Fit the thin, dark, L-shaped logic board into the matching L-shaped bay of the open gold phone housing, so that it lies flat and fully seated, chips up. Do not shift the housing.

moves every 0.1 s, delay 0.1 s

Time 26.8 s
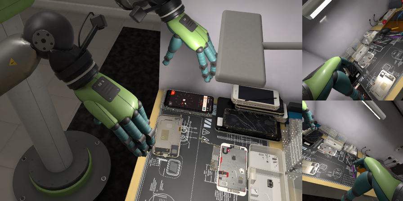C546 R484612335500600500589500455096t515488623i521606624m504606625r487607622l472604602e387601327 L520617387500600500414500552096t515512623i521394624m504394625r487393622l472396602e480611472

hold
Lm500502500
Li498500500m500519499r500511501l500502501
Li496500500m500544485r500542494l502524507
Li495500500m502555462r502563467l506554496
Lm502540457r503550448l507561468
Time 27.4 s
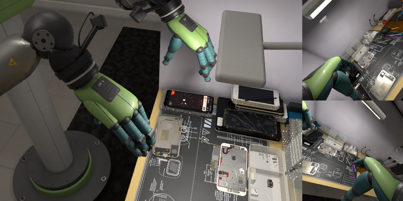C546 R484612335500600500589500455096t515488623i521606624m504606625r487607622l472604602e387601327 L520617387500600500414500551086t515512623i518395624m504429617r487424620l473411608e480611472

Li498500500m502517469l505538455
Ll501511465
Lm500501494l500500486
Li500501500m500500496r500500495l500499494
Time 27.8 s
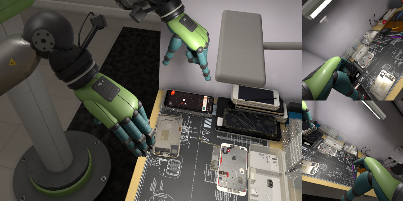C546 R484612335500600500589500455096t515488623i521606624m504606625r487607622l472604602e387601327 L520617387500600500414500551072t515512623i515395624m506456578r490460571l478462564e480611472

L501506497499499501500t500494501i500506501e501499501
L504515492497496502500t500489501i500511501e502498502
L507526487495493503500t500488501i500510501e498502499
L510536482493491505500t500492500i500507500e491508492
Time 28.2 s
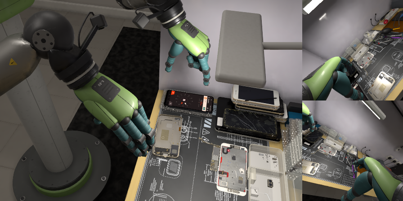C546 R484612335500600500589500455096t515488623i521606624m504606625r487607622l472604602e387601327 L521622384498600497412500548059t515504624i516404625m506456575r490460566l479461560e481610473

L511543478492489505500t500495500i500505499e487511487
L513543478492488505500t500496500i500503500
L514543479492488505500t500490500i500509500m500500498r500499498l500499499
L515544480492488505500t499499499i499501499m500500499r500499500
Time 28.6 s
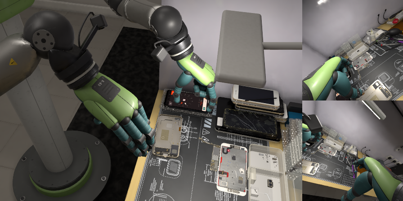C546 R484612335500600500589499455096t515488623i521606624m504606625r487607622l472604602e388601327 L526639374491598485406496533048t515496624i516410625m506456575r490460566l479461560e476614468

L515544481492489505500t499501499
L515544480491489505500t500504499m500500501r500500501l501500501
L514540482493491504500t500502500
L511533484496495502500e501485479
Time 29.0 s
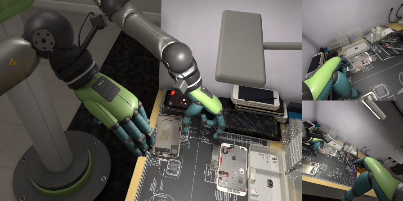C546 R484612335500600500589499455096t515488623i521606624m504606625r487607622l472604602e388601327 L533659365485595472402490518047t515496623i515411624m506456574r490459566l479461560e471614459

L509524487e506482484
L507517492e505484487
L504510495e502490491
L502503499500499500500e501496497
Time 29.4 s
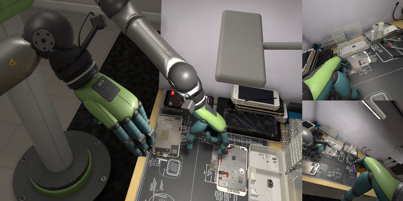C546 R484612335500600500589499455096t515488623i521606624m504606625r487607622l472604602e388601327 L536668360485594469402490515048t515496624i515411624m506456574r490460566l479461560e472607451

hold
L500500500
hold
hold
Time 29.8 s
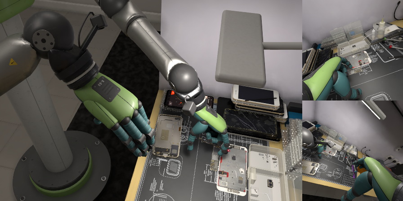C546 R484612335500600500589499455096t515488623i521606624m504606625r487607622l472604602e388601327 L536669360485594469402489515048t515496624i515411624m506456574r490460566l479461560e472606450

L500501500
L500503500
L500504500500499500500e502498499
L501504500e503497500
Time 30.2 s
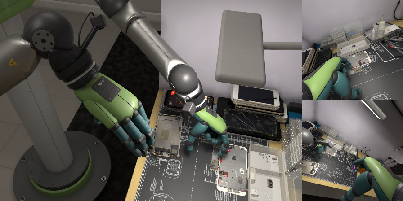C546 R484612335500600500589500455096t515488623i521606624m504606625r487607622l472604602e387601327 L536669360485594469402490515048t515496624i515411624m506456574r490460566l479461560e472606449

L501504500500499499500e502497499
L500504500e501498499
L500504500e501497499
L501504500e501497498
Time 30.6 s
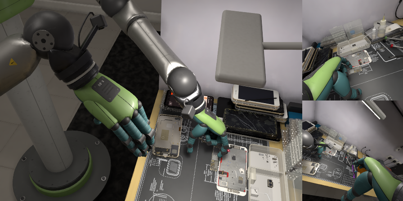C546 R484612335500600500589500455096t515488623i521606624m504606625r487607622l472604602e387601327 L536672360487594469401490513048t515496624i515411624m506456574r490460566l479461560e473605449

L501503500e501497498
L500504500e501498498
L500504500e500498498
L499504500e500498498
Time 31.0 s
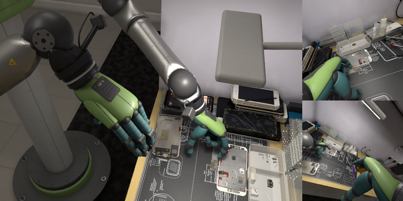C546 R484612335500600500589500455096t515488623i521606624m504606625r487607622l472604602e387601327 L537673360487594469401490513048t515496624i515411624m506456574r490460566l479461560e473603448

L500504500e501497498
L500504500
L500503499
L500504500
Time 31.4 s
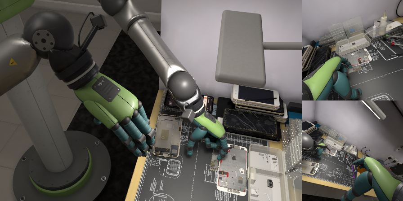C546 R484612335500600500589500455096t515488623i521606624m504606625r487607622l472604602e387601327 L537675360487594469401490513048t515496624i515411624m506456574r490460566l479461560e473602447

L500503501
L500500500
hold
Li500498501
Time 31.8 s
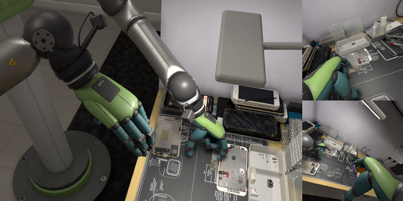C546 R484612335500600500589499455096t515488623i521606624m504606625r487607622l472604602e387601327 L537675360487594469401491513047t515496624i515412624m506456574r490460566l479461560e473602446

Li501499501
hold
L500501501i501498500
hold
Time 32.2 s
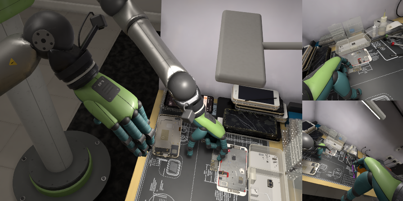C546 R484612335500600500589499455096t515488623i521606624m504606625r487607622l472604602e387601327 L537675360487594469401491513047t515496624i515412625m506456574r490460566l479461560e473602446

hold
L499501501
L498501501
L497501501
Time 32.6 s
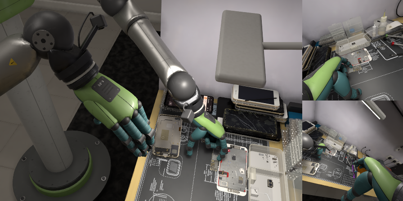C546 R484612335500600500589499455096t515488623i521606624m504606625r487607622l472604602e387601327 L536675360487594469401491513048t515496624i516411624m506456574r490460566l479461560e473603447

L497501501i499499500
L496501501501501501500
L495500502503503501500i498501499
L493500504505505502500i498503499
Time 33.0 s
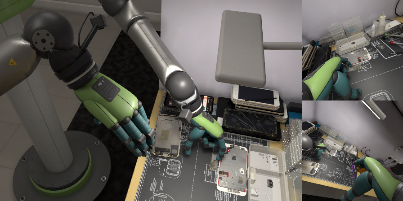C546 R484612335500600500589500455096t515488623i521606624m504606625r487607622l472604602e387601327 L535675361486594470402490514049t515496624i516407624m506456574r490460566l479461560e473604449

L491501505507506502500
L490500505507506501500i500503500
L490500504506506501500i500504501
L492501503504504502500i500504501
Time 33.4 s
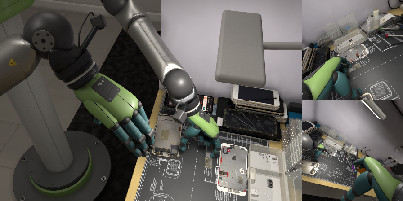C546 R484612335500600500589500455096t515488623i521606624m504606625r487607622l472604602e387601327 L532675363483596479403488521049t515496624i514408623m506456574r490460566l479461560e474604451

L494501503
L496502502501500501500i501505501
Li501506501
hold
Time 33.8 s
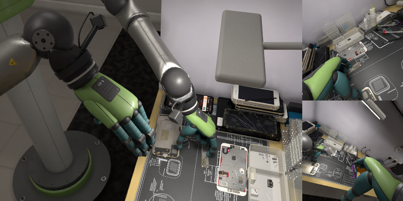C546 R484612335500600500589499455096t515488623i521606624m504606625r487607622l472604602e387601327 L529675364482597484404486524048t515496624i515409624m506456574r490460566l479461560e475605452

hold
L500502500t500499498i500503500
L502501500500499499500t500494492i500501500
L503501500500498498500t501488484
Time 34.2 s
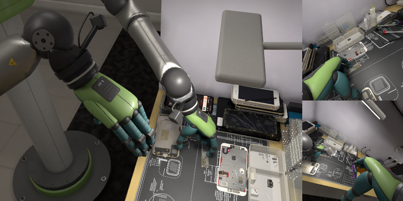C546 R484612335500600500589499455096t515488623i521606624m504606625r487607622l472604602e387601327 L530675364482597484404486524047t515495623i515410624m506456574r490460566l479461560e475605452

L505501500499497498500t501490485
L500500500500500500500t501490491
L497500500t501493498i500500499
Lt500499499i500507496m500500498r500500498l500500498
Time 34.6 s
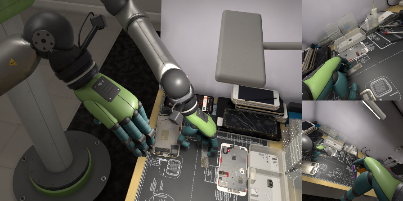C546 R484612335500600500589500455096t515488623i521606624m504606625r487607622l472604602e387601327 L530675364484597483403488523033t516481607i515411624m506456574r490460566l479461560e475605452

Lm500500497r500500497
Li500505497m500500497l500500497
Lt500501500i500501498m500500497r500500497
Lt500497500i501505498l500500498
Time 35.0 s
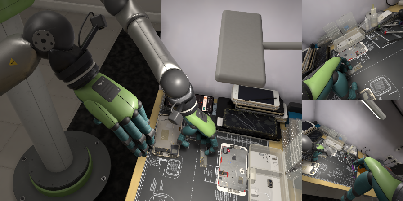C546 R484612335500600500589500455096t515488623i521606624m504606625r487607622l472604602e388601327 L530675364484597484403488523029t516481606i515418620m506456572r490460564l479461558e475605452

Lt501488497i502516495m500500498r500499498
Lt501497500i500500492m500500504r500500504l500500503
Li500500490m500500505
Lt500503501i500500493
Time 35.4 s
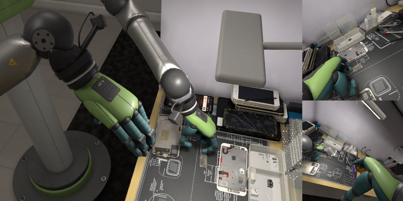C546 R484612335500600500589500455096t515488623i521606624m504606625r487607622l472604602e388601327 L530675364484597483403488523019t517475605i516426613m506456572r490460564l479461558e475605452

Li501507497
Lt500499500i501504499
Lt501488497i502511496m500500498r500500498l500500498
L500500500500499500500t500499500i500501500m500501500r499500500l500501500
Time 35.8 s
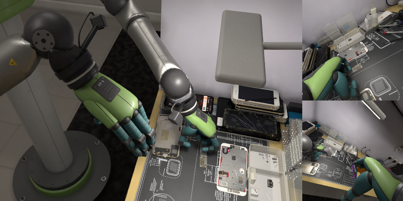C546 R484612335500600500589500455096t515488623i521606624m504606625r487607622l472604602e388601327 L530675364484597483403488523018t517476606i517430608m506456574r490460566l479460559e475605452

L502500500499498499500t500497499i501505499m500500499r500500499
L504499500499498498500t499505502i499496502m500500501r500500501
L505499500499498497500t500503501
L506500500499498497500
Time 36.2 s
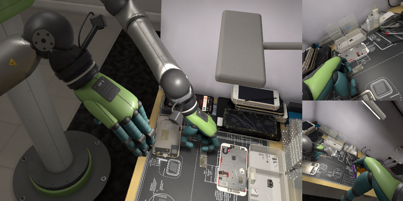C546 R484612335500600500589500455096t515488623i521606624m504606625r487607622l472604602e387601327 L531675364486597482403490520014t517473606i517433607m506457574r490460566l478461559e474605452

L505500500500498497500
L505500499500498496500
L505501499499498497500
L505502500499497497500
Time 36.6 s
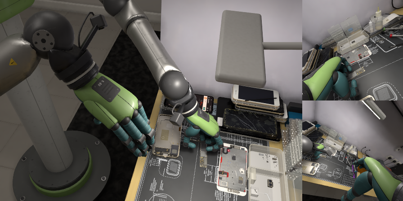C546 R484612335500600500589500455096t515488623i521606624m504606625r487607622l472604602e387601327 L534675364492598481402495517017t517475606i517431608m506457574r490460566l478461559e474605452

L505502500499497497500
L504502499499498497500
L503503500499498497500
L502504500500498497500
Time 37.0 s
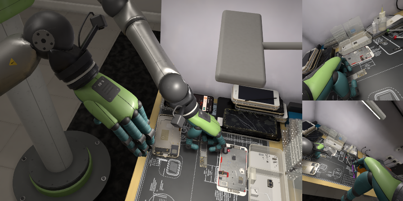C546 R484612335500600500589500455096t515488623i521606624m504606625r487607622l472604602e387601327 L536676363497598479401500514017t517475606i517431608m506457574r490460566l478461559e473605450

L502506500e500496495
L502506500
L502505501
L500505500
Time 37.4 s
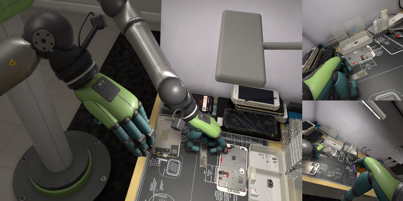C546 R484612335500600500589500455096t515488623i521606624m504606625r487607622l472604602e387601327 L537678364499598479401502512017t517475606i517431608m506457574r490460566l478461559e473604448

L500505499e499497496
L500505500e500496496
L500504500e499497496
L500505500e498498495
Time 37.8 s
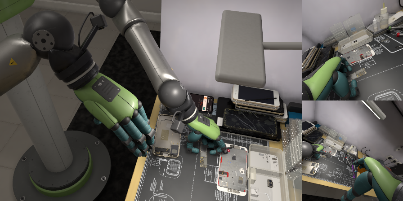C546 R484612335500600500589500455096t515488623i521606624m504606625r487607622l472604602e387601327 L537680364499598479401501512017t517475606i517431608m506457574r490460566l478461559e472603446

L500505500e497498495
L500500501e500501502
hold
hold
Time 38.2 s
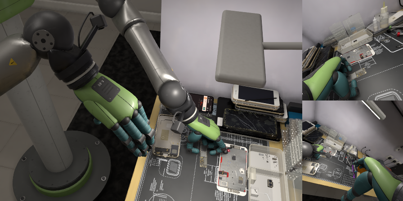C546 R484612335500600500589500455096t515488623i521606624m504606625r487607622l472604602e387601327 L537680364499598479401501512017t517475606i517431608m506457574r490460566l478461559e472603446

hold
hold
L500500500
Lt500495500i500505500
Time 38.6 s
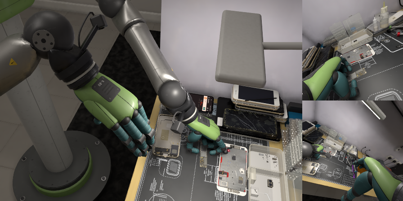C546 R484612335500600500589500455096t515488623i521606624m504606625r487607622l472604602e387601327 L537680364499598479401501512017t517475606i517431608m506457574r490460566l478461559e472603446

hold
Li500505500
Li501505500
Lt500499500i501505500
